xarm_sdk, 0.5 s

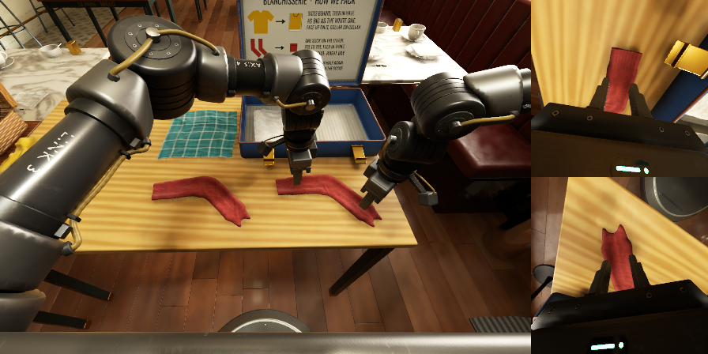R 438 -266 62, 4 4 -100, -67 74 0, 33. L 519 -83 63, 0 -5 -100, 100 9 0, 35. Base. Head 0 52. Camera 126 -1 558, 61 0 -79, 0 -100 0
right.set_servo_cartesian([437.7, -265.9, 61.9, 179.9, 3.0, -137.9])
right.set_gripper_position(258)
left.set_servo_cartesian([518.9, -83.1, 62.9, -179.8, 3.0, 95.0])
left.set_gripper_position(269)
base.move(0.0, 0.0, 0.0)
head.move(0.1, 52.1)

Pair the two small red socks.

right.set_servo_cartesian([437.5, -265.4, 49.7, 179.8, 3.0, -137.9])
left.set_servo_cartesian([519.7, -81.5, 49.9, -179.9, 3.1, 94.8])
